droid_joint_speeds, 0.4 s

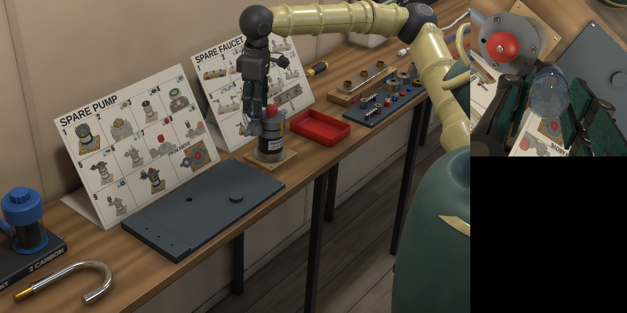R joints 125 52 75 106 -67 -97 -136, 678 -258 1067, 0 -1 -100, -14 99 -1, 38. Torso joints 485. Camera 28 1120 1910, 38 -74 -55, -89 -46 0

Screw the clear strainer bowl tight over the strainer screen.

[-0.04, 0.02, -0.05, 0.06, -0.04, 0.08, 0.02, 0.69, 0.000]
